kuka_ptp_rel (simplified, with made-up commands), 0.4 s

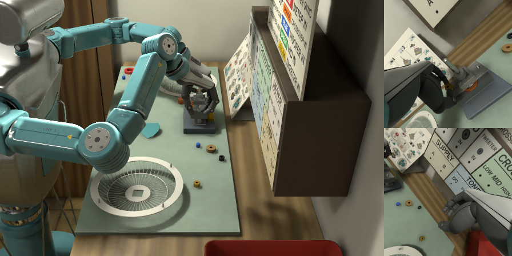R joints 102 24 -58 93 60 -97 45, 601 -92 1047, 0 0 -100, 97 23 0, 24, tips 15 28 124, 24 66 125, 6 66 126. L joints 94 52 -74 104 58 -76 51, 611 255 910, 0 0 -100, -100 0 0, 6, tips 17 -32 106, 18 -61 108, 6 -45 63. Torso joints 191. Base. Camera 573 -1144 1671, 1 84 -54, 100 -1 1

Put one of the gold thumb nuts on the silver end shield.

R: PTP_REL {A1 0.01, A2 -0.03, A3 -0.01, A4 -0.05, A5 -0.01, A6 0.01, A7 -0.02}
R: GRIP(23.8)
L: PTP_REL {A1 -0.79, A2 0.05, A3 -0.23, A4 -0.01, A5 -0.70, A6 0.72, A7 0.25}
L: GRIP(6.5)
L: SET_thumb({thumb_x 0.3, thumb_y 3.0, thumb_z 1.2})
L: SET_index({index_x -1.0, index_y -5.4, index_z 1.7})
